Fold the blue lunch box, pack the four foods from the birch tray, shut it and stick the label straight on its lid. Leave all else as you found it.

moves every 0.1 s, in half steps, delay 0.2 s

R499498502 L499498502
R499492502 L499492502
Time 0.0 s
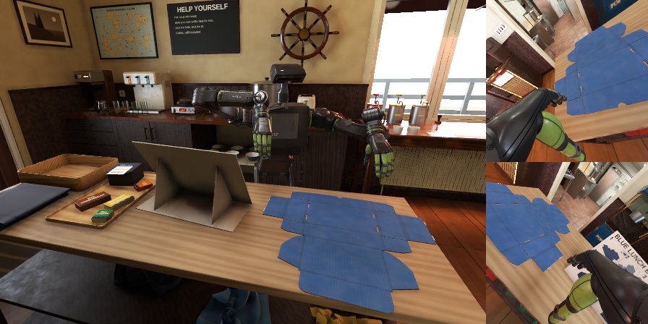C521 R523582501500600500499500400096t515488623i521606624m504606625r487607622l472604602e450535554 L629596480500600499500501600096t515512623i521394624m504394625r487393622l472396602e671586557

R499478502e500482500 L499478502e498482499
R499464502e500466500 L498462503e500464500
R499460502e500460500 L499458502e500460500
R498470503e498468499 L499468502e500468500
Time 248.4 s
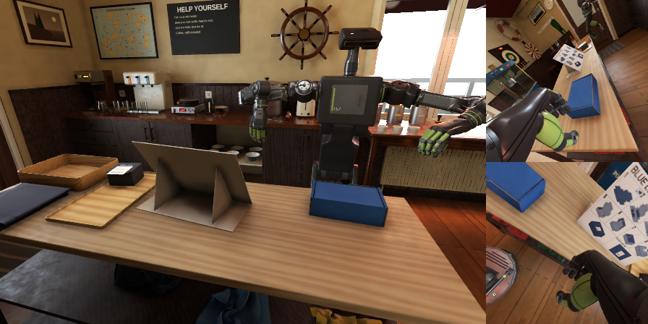C521 R524577535516588544470547417035t515522624i521572625m504571625r487572622l473574609e504540607 L665571457468595498594532506041t515481624i521426625m504425625r487425621l473423609e749545514

hold
hold
hold
hold
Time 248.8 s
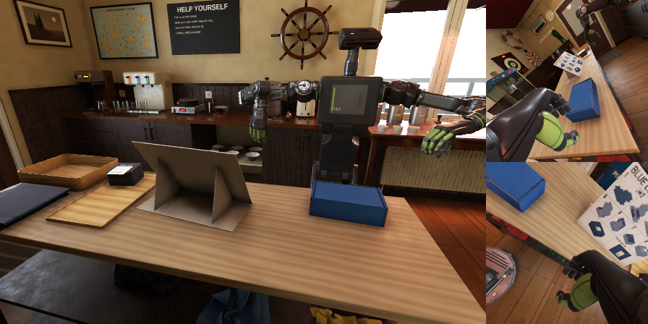C521 R524577536516588544470547417035t515522624i521572625m504571625r487572622l473574609e504540607 L666571457466594499594534504041t515481624i521426625m504425625r487425621l473423609e749545515

hold
R502500504
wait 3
Lt506497501i500494501m500499500
Lt530483498i501477499m500488502r500494501l499499500
Lt549461485i503453490m500456500r499474501l496489498
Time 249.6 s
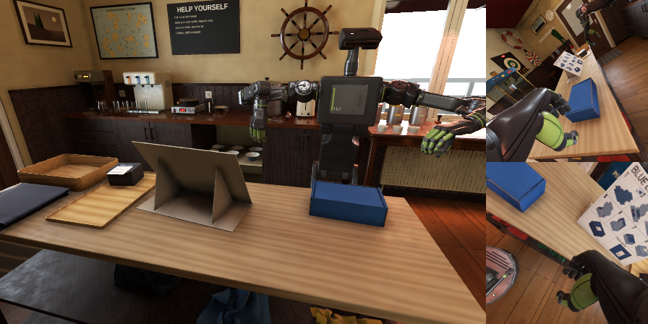C521 R524577536516588544470547417035t515522624i521572625m504571625r487572622l473574609e504540607 L666571457466594499594534504041t516481624i521425625m504425625r487425621l473423609e749545515

Lt547443467i505445479m500435487r497453493l492475493
Lt520435456i505454473m501438476r496443479l490463482
Lt495449461i503477482r497457476l492469482
Lt485471479i501491491r498477483l495479483
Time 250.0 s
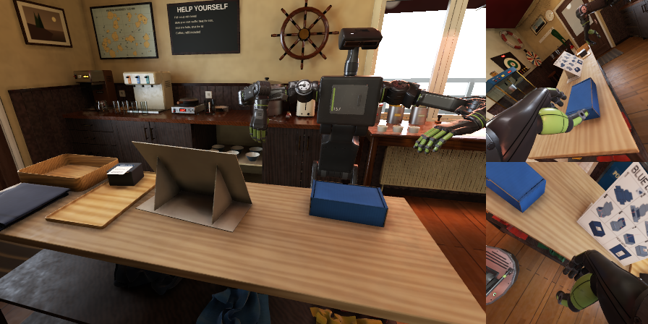C521 R524577536516588544470547417035t515522624i521572625m504571625r487572622l473574609e504540607 L666571457466594499594534504046t573427596i526367608m504363617r484380616l465399603e749545515

L502498501i500496496m500494494r499491491l498490490
Lt494496498r500497497
Lt496498499r500498498 B500498500
B500494502
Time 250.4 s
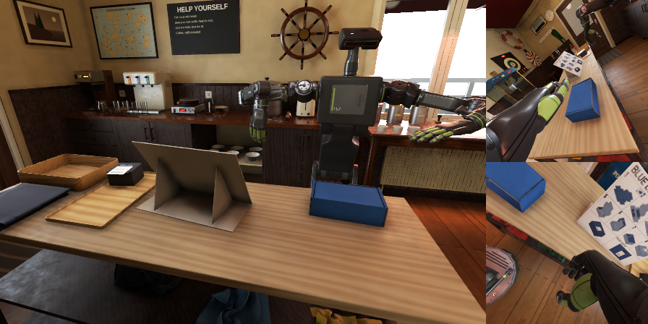C521 R524577536516588544470547417035t515522624i521572625m504571625r487572622l473574609e504540607 L666571457466594499594534504031t558398575i527357598m505348603r483357598l461378586e749545515

R499498502 B500489503
B500483505
B500477506
B500471508
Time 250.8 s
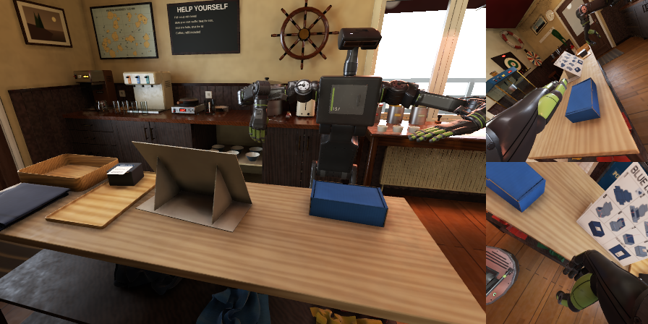C521 R521577536515588544471547417035t515522624i521572625m504571625r487572622l473574609e500540607 L663571458466594499594534505030t555396574i527356597m505346602r483355597l460377585e745545517

B500466509
B500462511
B500457512
B500453513
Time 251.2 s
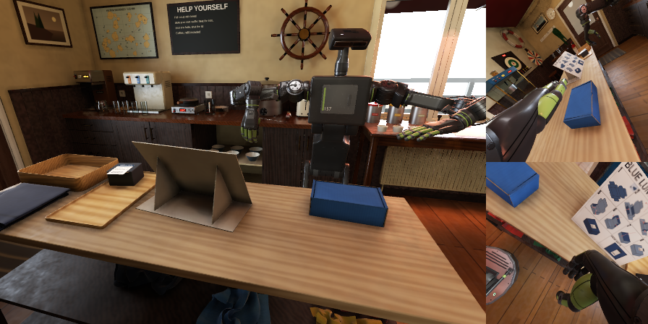C521 R510577537514588545473547416035t515522624i521572625m504571625r487572622l473574609e486540608 L654571463466594498594534507030t555396574i527356597m505346602r483355597l460377585e733545524

B500449514
B500445516
B500442517
B501439517
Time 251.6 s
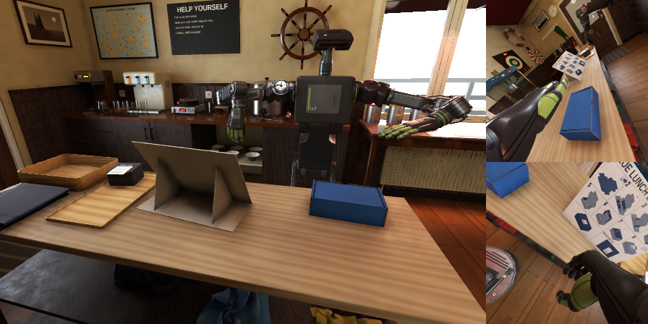C521 R490577538512588545477547415035t515522624i521572625m504571625r487572622l473574609e464540608 L637571471466594496593534511030t555396574i527356597m505346602r483355597l460377585e715545535

B501437517
B501434518
B500433519
B500432520
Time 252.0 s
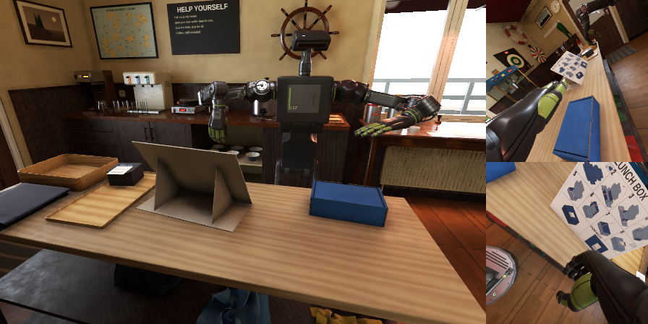C521 R466577538510588546481547414035t515522624i521572625m504571625r487572622l473574609e437540606 L617571479466594495593534516030t555396574i527356597m505346602r483355597l460377585e692545547

B501432519
B501432519
B501433519
B500434519
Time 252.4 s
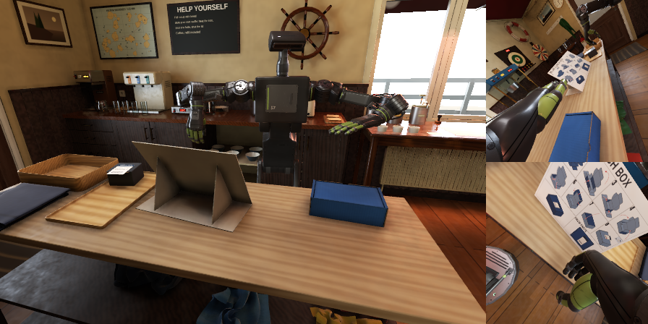C521 R441577537507588546487547413035t515522624i521572625m504571625r487572622l473574609e408540603 L595571486467594493591534522030t555396574i527356597m505346602r483355597l460377585e665545559

B500435518
B500437518
B501439517
B501442516
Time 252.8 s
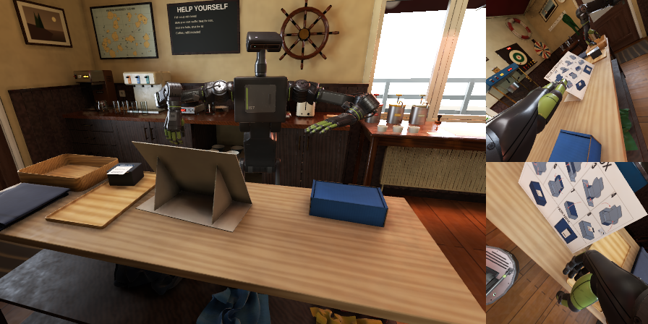C521 R420577534505588547491547412035t515522624i521572625m504571625r487572622l473574609e380540598 L576571492467594491590534526030t555396574i527356597m505346602r483355597l460377585e640545569

B500445515
B500448515
B500453514
B500457512
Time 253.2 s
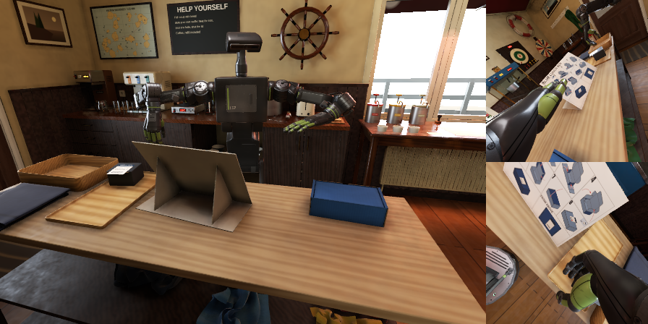C521 R398578531503588547495547412035t515522624i521572625m504571625r487572622l473574609e357540593 L557571496468594489589534530030t555396574i527356597m505346602r483355597l460377585e618545576

B500462510
B500467509
B500472508
B500477507
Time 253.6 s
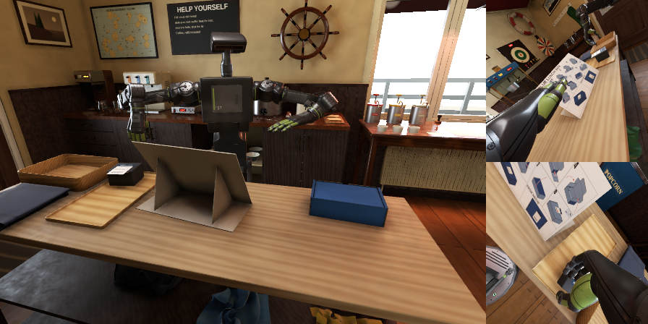C521 R383577528501588547498547412035t515522624i521572625m504571625r487572622l473574609e341540589 L543571499468594488588534534030t555396574i527356597m505346602r483355597l460377585e602545580

B500483505
B500489503
B500494501
hold
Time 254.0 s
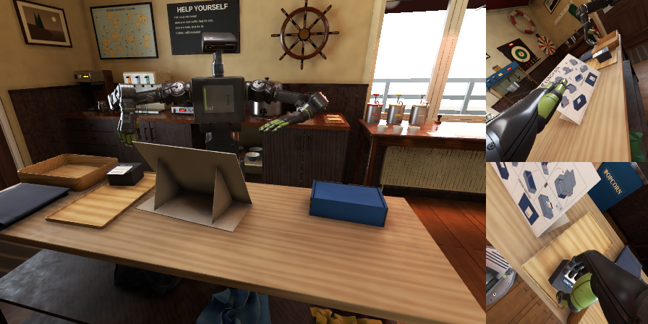C521 R375578526500588547500547412035t515522624i521572625m504571625r487572622l473574609e333540586 L535571500468594488587534535030t555396574i527356597m505346602r483355597l460377585e594545582

hold
hold
hold
hold
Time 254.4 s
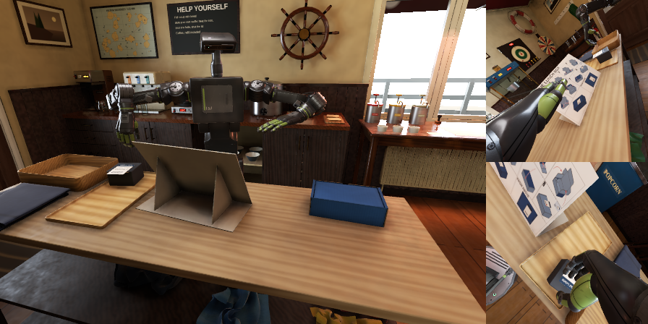C521 R376577526500588547500547412035t515522624i521572625m504571625r487572622l473574609e332540586 L535571500468594488587534535030t555396574i527356597m505346602r483355597l460377585e594545582

R470506467509504500500
R445514434519506499500
R438518419523506499500e535544419
R437520420523506499500e534512420
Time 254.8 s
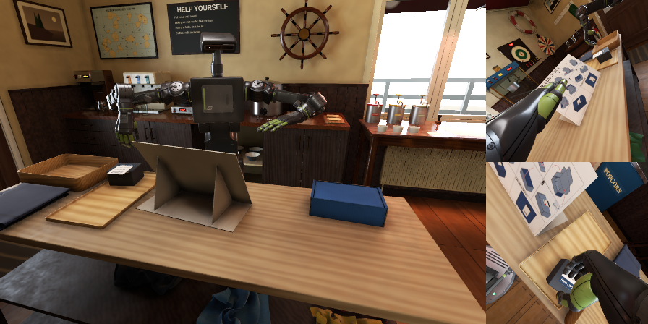C521 R370579519502585553498553415035t515522624i521572625m504571625r487572622l473574609e335546579 L535571500468594488587534535030t555396574i527356597m505346602r483355597l460377585e594545582

R441522422522506501500e535490419
R447526428522504501500e543490416
R463544435525502500500e558502411
R485564445526500499500
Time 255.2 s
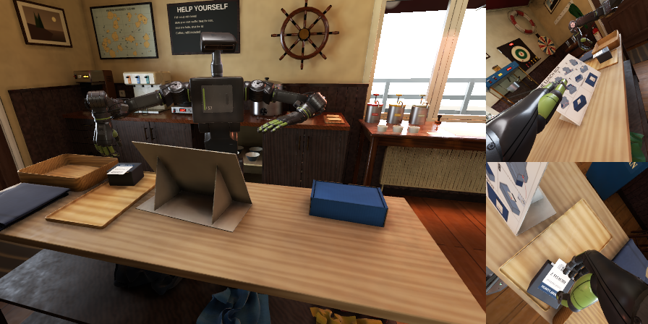C521 R357584503505574567496567426035t515522624i521572625m504571625r487572622l473574609e343547562 L535571500468594488587534535030t555396574i527356597m505346602r483355597l460377585e594545582

R497550466518500501500
R500520488
hold
R500496504
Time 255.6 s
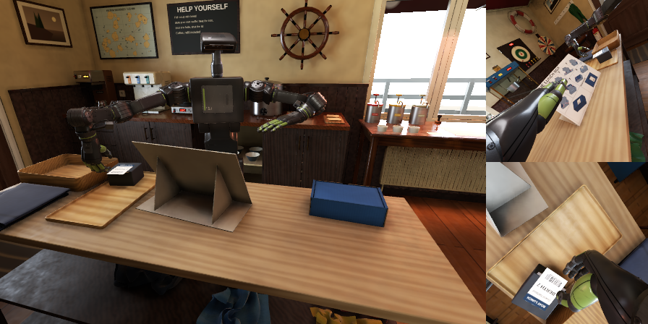C521 R356593495506564577496577436035t515522624i521572625m504571625r487572622l473574609e353549549 L535571499468594488587534535030t555396574i527356597m505346602r483355597l460377585e594545582

R501500503
R501528505
R501562514
R502564524
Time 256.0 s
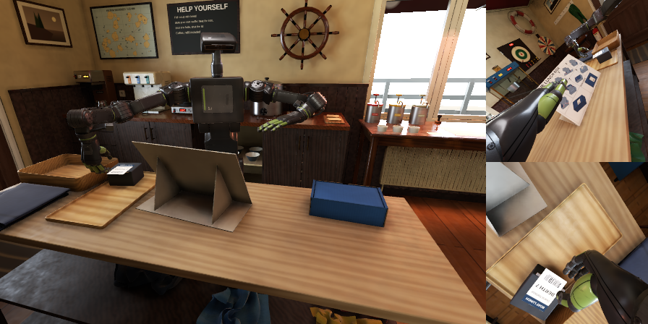C521 R356595496505564576496576436035t515522624i521572625m504571625r487572622l473574609e353550550 L535571500468594488587534535030t555396574i527356597m505346602r483355597l460377585e594545582

R502542529
R501528531
R502522529
R502512522
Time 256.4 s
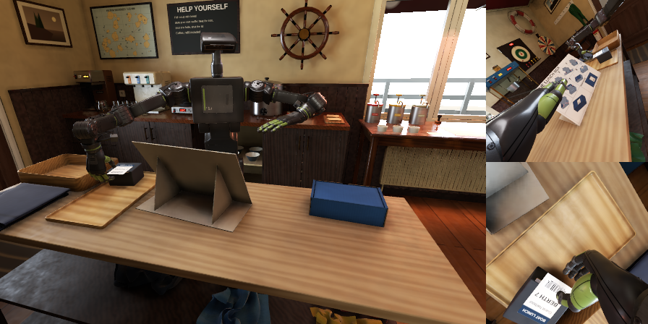C521 R356606501505564576496576436035t515522624i521572625m504571625r487572622l473574609e350555555 L535571500468594488587534535030t555396574i527356597m505346602r483355597l460377585e594545582

R501504510
hold
hold
R501496505t500503500i500498500m500497500r500496500l500496500
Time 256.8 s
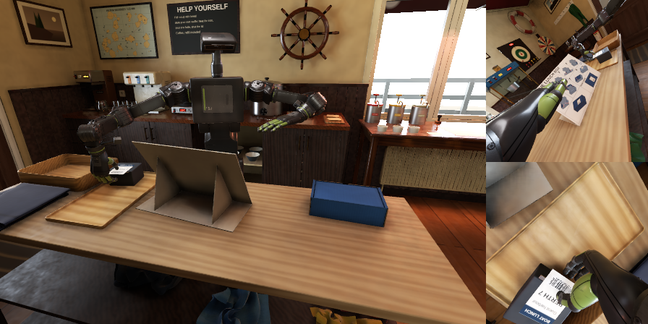C521 R356608503506564576495576436035t515522624i521572625m504571625r487572622l473574609e349556558 L535571500468594488587534535030t555396574i527356597m505346602r483355597l460377585e594545582

R502494508t500504500i500496500m500496500r500495500l500495500
R501496507t500504500m500496500r500495500l500495500
Rt500504500i500496500m500496500r500495500l500495500
Rt500503500i500496500m500496500r500495500l500495500
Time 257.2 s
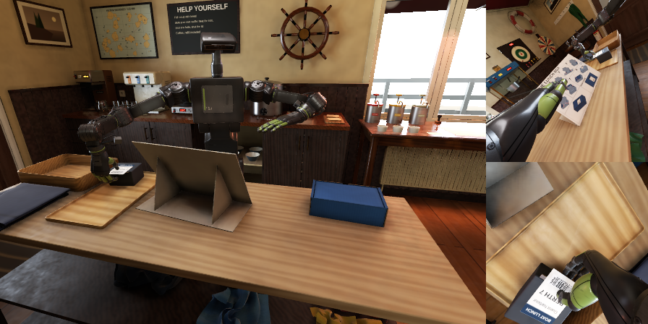C521 R356608504506564576495576436027t515526624i521568625m504567625r487567622l473569609e348555558 L535571500468594488587534535030t555396574i527356597m505346602r483355597l460377585e594545582

Rt500503500i500496500m500496500r500495500l500495500
R501498503500498500500t500503500i500496500m500496500r500495500l500495500
Rt500504500i500496500m500496500r500495500l500495500
Rt500504500i500496500m500496500r500495500l500496500
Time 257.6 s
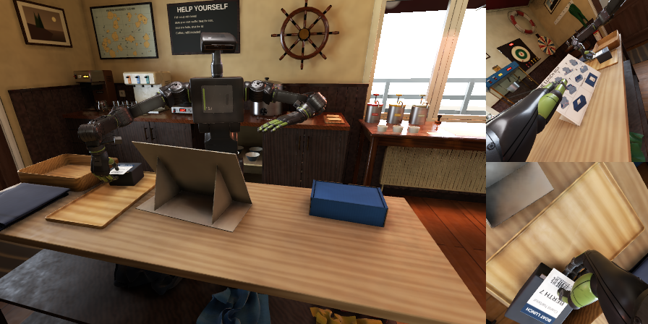C521 R356608504505564576496576436020t515529624i521564625m504563625r487562622l472563609e348555558 L535571500468594488587534535030t555396574i527356597m505346602r483355597l460377585e594545582

Rt500504500i500496500m500496500r500494500l500495500
Rt500504500i500496500m500496500r500494500l500495500
Rt500504500i500496500m500496500r500494500l500495500
Rt500504500i500496500m500495500l500495500
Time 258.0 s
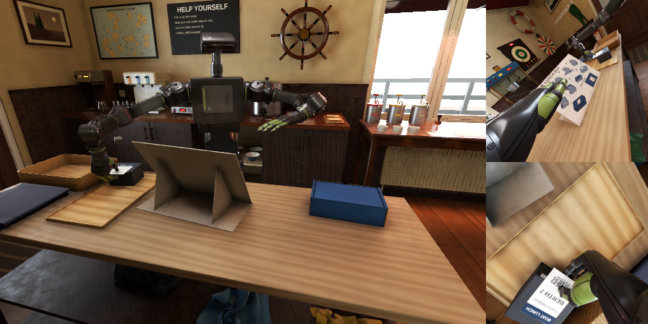C521 R356608504505564576496577436011t515533624i521559625m504558625r487555622l472558609e348555558 L535571500468594488587534535030t555396574i527356597m505346602r483355597l460377585e594545582

Rt500504500i500496500m500495500
Rt500499500i500495500m500495500
Ri500495500
Rt500503499i500499500m500500499r500498500l500498500
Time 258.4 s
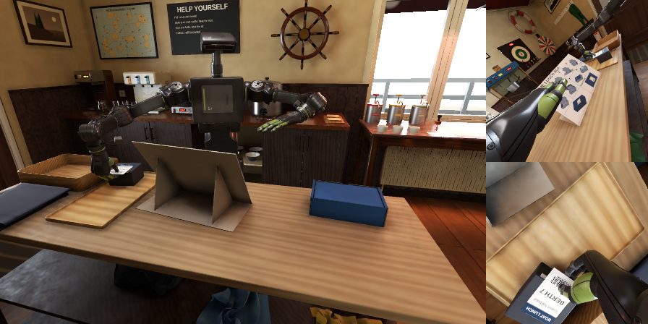C521 R356608504505564576496576436004t515535625i521555626m504553625r487551622l472553609e348555558 L535571500468594488587534535030t555396574i527356597m505346602r483355597l460377585e594545582

Rt500510498i500499499m500500499
Rt501515496i500498498m500499499
Rt501514496i500496498
R499492502t501512496i500495498m500496499r500499500
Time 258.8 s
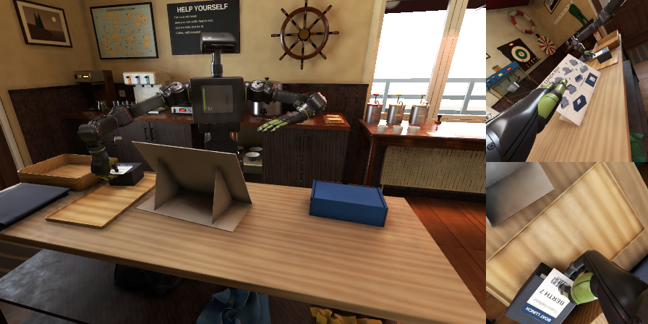C521 R356608504505564576496577436002t515537624i521554625m504553625r487549622l472551609e348555558 L535571500468594488587534535030t555396574i527356597m505346602r483355597l460377585e594545582

R500478504
R501462510m501496498
R502450520i499496499m501496498l500499500
R503444527t501508498
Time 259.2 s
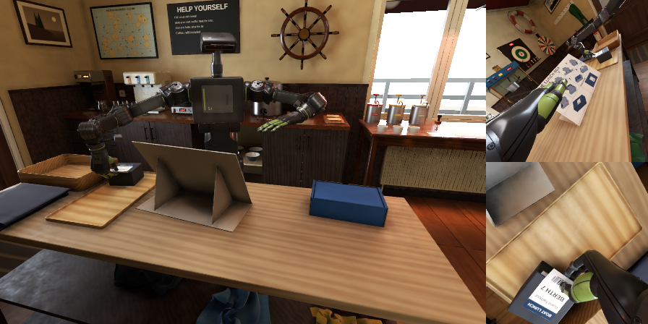C521 R356604505505564576496577436000t515541623i521552624m504552625r487549622l472551609e347554559 L535571499468594488587534535030t555396574i527356597m505346602r483355597l460377585e594545582

R503442532497502501500
R503438532493500501500
R502434529488500500500e472462533
R501430526487500499500t501509497i500494498m500496498r500499500l501499500e473456535
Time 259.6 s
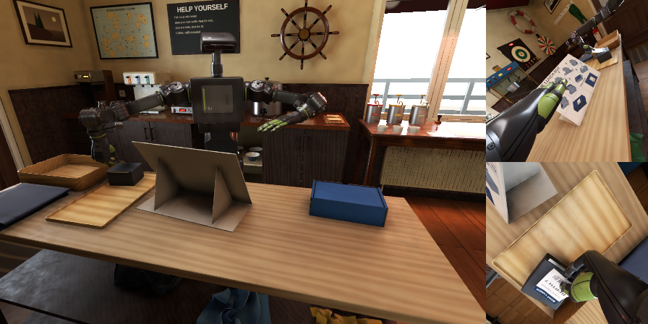C521 R357592511505567574495575433000t515541624i520553625m504551625r487548622l472550609e342550565 L535571500468594488587534535030t555396574i527356597m505346602r483355597l460377585e594545582

R501422523487500499500e479460529
R502430517488500500500
R501462510
hold
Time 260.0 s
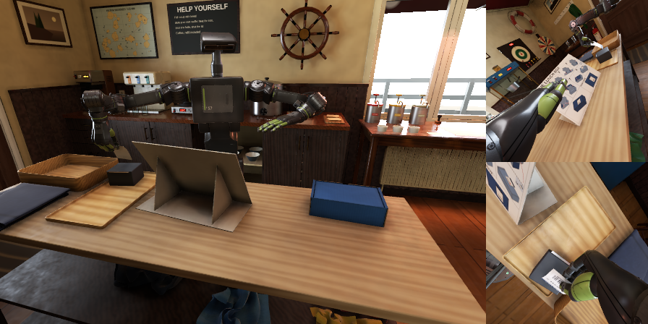C521 R357577515504574567495567426000t516541624i521553625m504551625r487548622l473549609e337541572 L535571500468594488587534535030t555396574i527356597m505346602r483355597l460377585e594545582

R500498500
hold
R510498506500494500500
R531496515498482499500
